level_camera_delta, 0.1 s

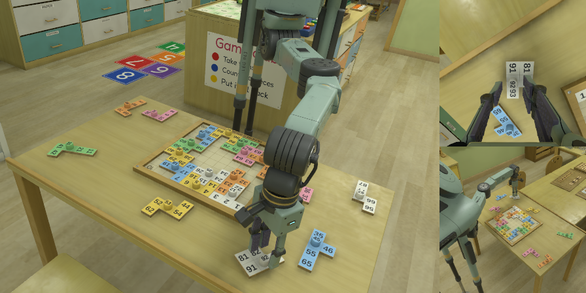R 138 556 460, 0 100 0, -48 0 88, 40. Base. Camera 603, 4 56 83, 100 -8 0

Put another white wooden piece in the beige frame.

R500508500500500500473 B500500500
